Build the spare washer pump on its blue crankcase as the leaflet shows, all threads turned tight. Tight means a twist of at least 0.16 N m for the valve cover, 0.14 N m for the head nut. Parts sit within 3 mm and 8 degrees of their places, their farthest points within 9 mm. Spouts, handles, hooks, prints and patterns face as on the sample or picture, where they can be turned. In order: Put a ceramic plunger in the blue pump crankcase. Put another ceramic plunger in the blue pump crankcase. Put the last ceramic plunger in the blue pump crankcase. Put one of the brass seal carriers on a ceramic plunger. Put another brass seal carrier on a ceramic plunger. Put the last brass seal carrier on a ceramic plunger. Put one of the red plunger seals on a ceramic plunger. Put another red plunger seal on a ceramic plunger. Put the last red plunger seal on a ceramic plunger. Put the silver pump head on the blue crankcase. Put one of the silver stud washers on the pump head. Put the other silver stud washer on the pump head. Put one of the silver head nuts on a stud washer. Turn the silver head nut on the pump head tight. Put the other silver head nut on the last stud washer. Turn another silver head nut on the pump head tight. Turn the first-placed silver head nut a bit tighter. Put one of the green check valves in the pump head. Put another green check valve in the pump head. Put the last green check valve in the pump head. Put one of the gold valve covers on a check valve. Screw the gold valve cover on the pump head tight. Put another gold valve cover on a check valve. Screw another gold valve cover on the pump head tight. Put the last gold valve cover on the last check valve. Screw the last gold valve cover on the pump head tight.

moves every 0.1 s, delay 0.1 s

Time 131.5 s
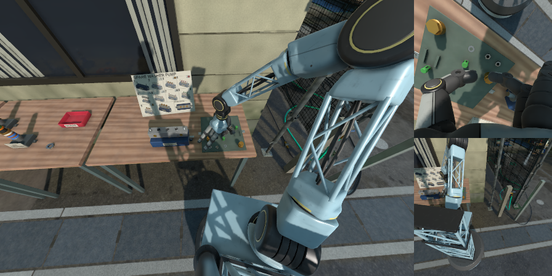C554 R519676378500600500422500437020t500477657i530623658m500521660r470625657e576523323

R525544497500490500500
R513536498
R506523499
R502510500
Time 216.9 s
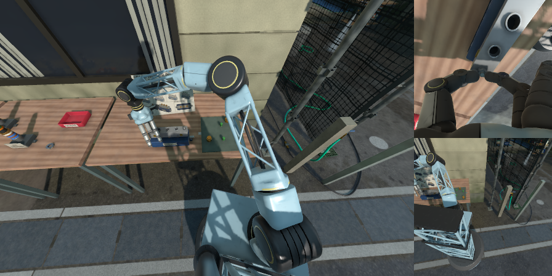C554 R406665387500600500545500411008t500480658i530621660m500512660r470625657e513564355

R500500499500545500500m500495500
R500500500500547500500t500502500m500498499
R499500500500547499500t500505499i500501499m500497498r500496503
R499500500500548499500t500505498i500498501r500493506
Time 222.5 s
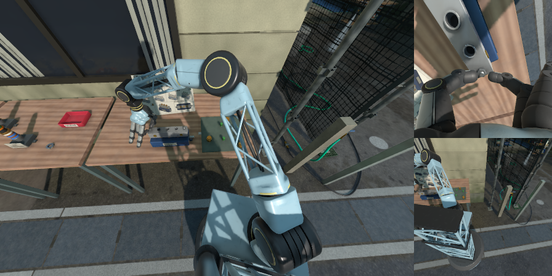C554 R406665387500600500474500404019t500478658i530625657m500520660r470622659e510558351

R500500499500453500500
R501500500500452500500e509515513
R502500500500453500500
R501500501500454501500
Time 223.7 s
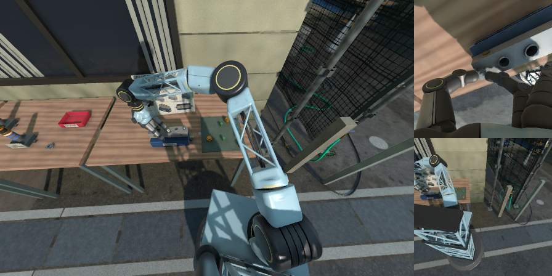C554 R406665387500600500584500446012t500479658i530625657m500514661r470621661e515568359

R499499499500548500500t500504498i500496503m500494496r500500499
R499499500500548499500t500506497i500491507m500492495r500496503
R500500500500548499500t500505498r500494505
R500500500500547499500t500506498i500492506r500494504
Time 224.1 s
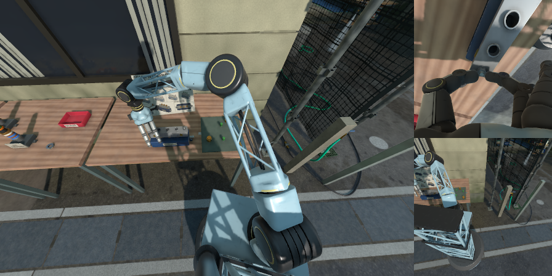C554 R406665387500600500532500405012t500479658i530617663m500514661r470614666e511560353

R500500500500547500500i500492506r500496503
R500500500500547500500i500492505r500497502
R500500500500548500500i500492505r500495503
R500500500500548499500i500492505r500497502e491491489
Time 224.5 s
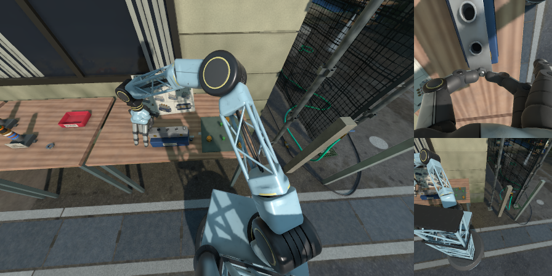C554 R406665387500600500466500406012t500480658i530608669m500514660r470608670e507555347

R500500500500548499500i500492505r500497502
R500500500500548499500i500492505r500497502
R501500499500548500500i500493503r500498501
R501501499500549500500
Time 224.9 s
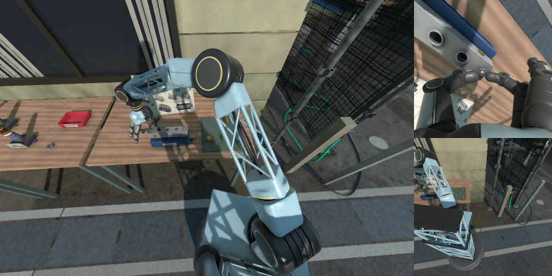C554 R405665387500600500415500448011t500480658i530599675m500514660r470605672e503552342

R501501499500549500500
R500500500500549499500t500505497i500498501m500491496r500498501
R500500500500549499500
R500501500500550499500
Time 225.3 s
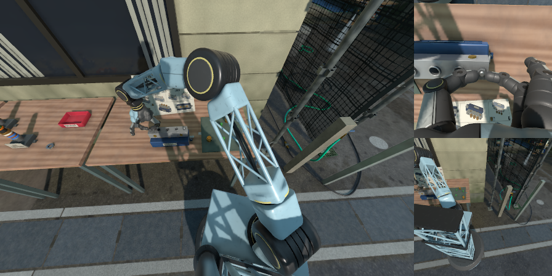C554 R405665387500600500403500523011t500480658i530595676m500514660r470603673e498548337

R501501499500550500500r500497501
R501501499501549500500
R501501499501549500500r500497501
R500501499500549499500r500496502e489497488
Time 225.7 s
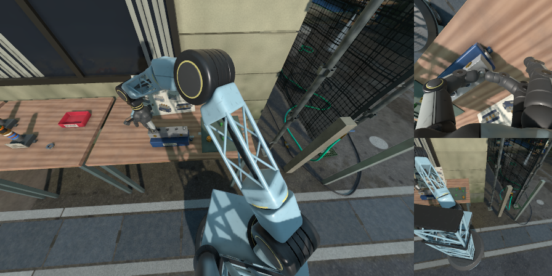C554 R406665388500600500440500580012t500480658i530595676m500514660r470600674e493546331

R500501499500549499500r500495502
R500501499500549500500
R500500499500550500500
R501501499500550500500
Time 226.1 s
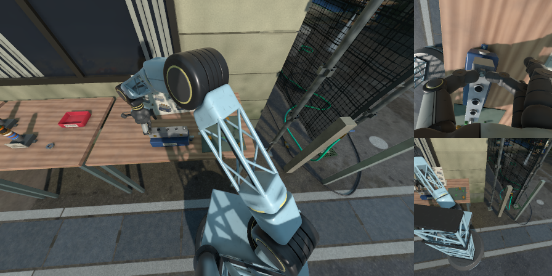C554 R406665388500600500497500600012t500480658i530595676m500514661r470595676e488544326

R500501499500549499500
R500501499500549499500
R500501499500542499500t500503498m500496498
R500500499501528500500t500499500m500499500
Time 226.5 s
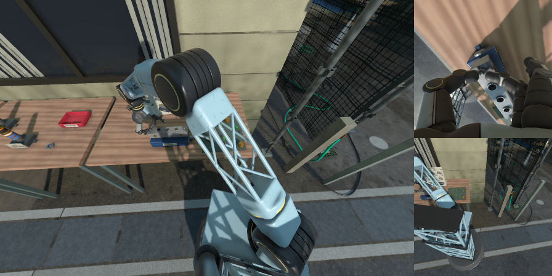C554 R406665388500600500560500580012t500480658i530595676m500515661r470595676e483543320

R500500500501514500500m500501500
hold
Rt500498500m500501500
R500500500t500497500i500509496m500504500r500508496
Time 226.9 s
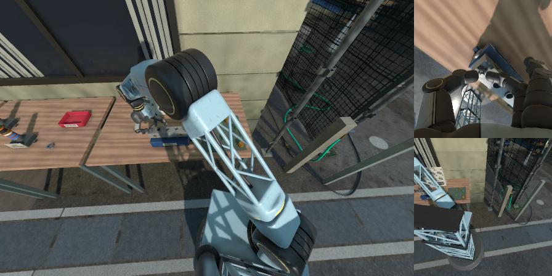C554 R406665387500600500569500572013t500479658i530595676m500515661r470595676e482543319

Ri500517491m500505500r500517491
Rt500499500i500520488r500517490
R500500500500497500500t500501500i500519487m500501500r500516489
R500499500499481500500t500499500i500513490m500502500r500514489
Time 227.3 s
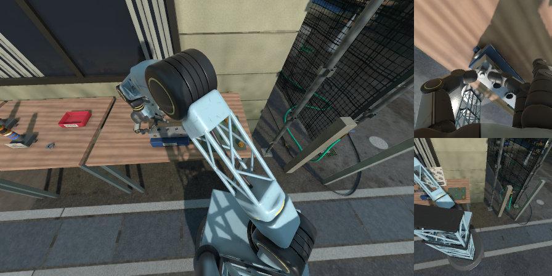C554 R406665388500600500568500573020t500477658i530616665m500520661r470613666e482543319

R500499500499463500500t500499500i500508493m500502499
R501499500500453500500i500503497r500506495
R501499500500451500500i500505496r500503498
R500499499500450501500i500505496r500502498
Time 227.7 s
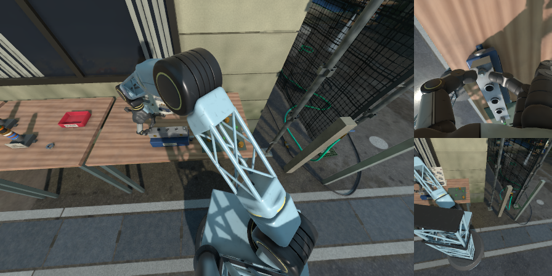C554 R406665388500600500516500599022t500476658i530621661m500522660r470623658e486544324

R499500500499450501500i500504496
R500500500500451500500
R499500500500451500500i500502498r500501500
R499500499500451500500i500505496
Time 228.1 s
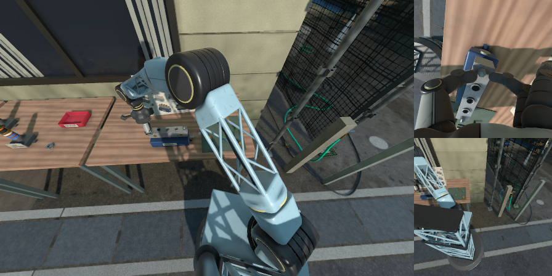C554 R406665388500600501449500586022t500476658i530621660m500522660r470625656e491545329

R500500499499451501500
R500499499499451501500i500502498
R501499499500451500500e515508517
R500500499500451500500
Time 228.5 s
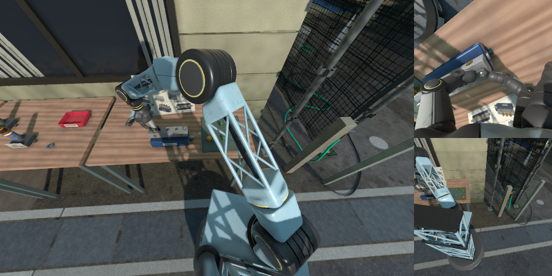C554 R406665387500600500406500533022t500476658i530625657m500522660r470625657e497547335

R500501499500451500500
R500500499499451501500
R501499499499451501500
R501500499500451500500
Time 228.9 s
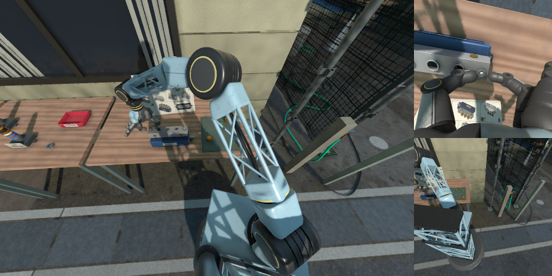C554 R406665387500600500410500457022t500476658i530625657m500522660r470625657e502551341

R501500499500451500500
R500500499500451500500t500501500m500499500
R501500500500452501500t500505500m500496500
R501500500500453501500m500495500
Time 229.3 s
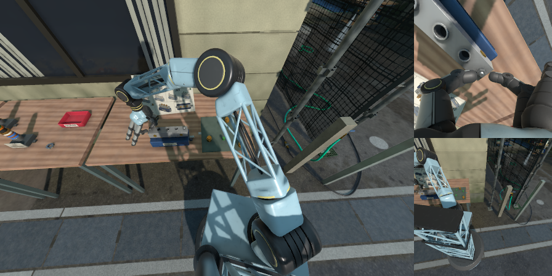C554 R406665387500600500450500413020t500477658i530625657m500521660r470625657e506554346

R501499499500459500500m500495500
R501500500500473500500t500499500m500495500
R499500500500494500500m500495500
R500499500500521500500m500495500
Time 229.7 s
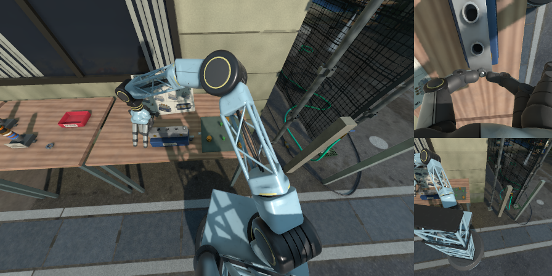C554 R406665387500600500486500401012t500479658i530625657m500514660r470625657e508557349

R500499500500540500500m500495500
R499500500500548500500t500502499m500499499
R500500501500549499500t500504498i500496504m500496497r500498502e490492489
R500500501500549499500t500505498i500493506m500494496r500493506
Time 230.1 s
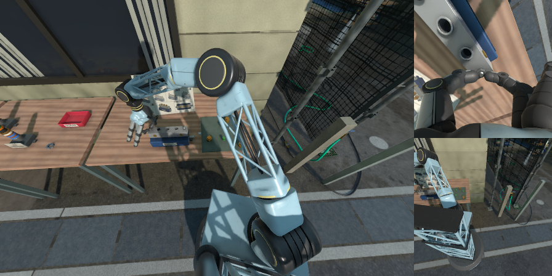C554 R406665387500600500432500426011t500479658i530624657m500514660r470624657e504553344

R500500501500549500500i500493506m500492496r500491508
R500500501500549500500i500492506r500491507
R501500501500549500500t500506498i500492506m500491496r500491506
R501500501500549499500i500492506m500491495r500493505
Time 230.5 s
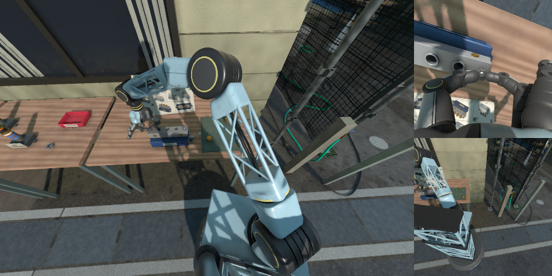C554 R405665387500600500401500487011t500480658i530615665m500514661r470611668e500549339

R501500501500549499500i500492505
R501500500500549499500i500492505m500491495
R501500500501549500500t500505497i500492505
R501500500501549500500i500492504r500502499
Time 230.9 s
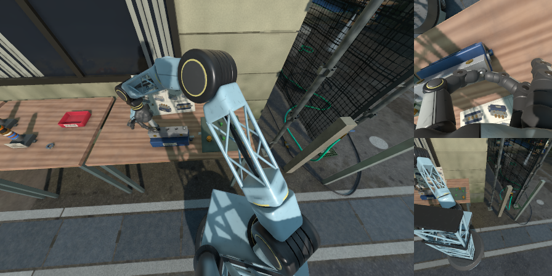C554 R406665387500600500420500560011t500480658i530604672m500514661r470606672e495547333

R501500500500549500500
R501500500500548499500
R501500500500548499500i500495502
R502500500501549499500e490496488
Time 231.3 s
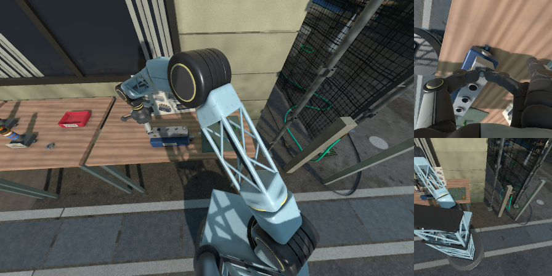C554 R406665388500600500468500595011t500480658i530598675m500514661r470608671e490545328

R502500499501549500500
R502500499500549500500
R501500499500549500500
R500500499500548499500t500504498m500492496
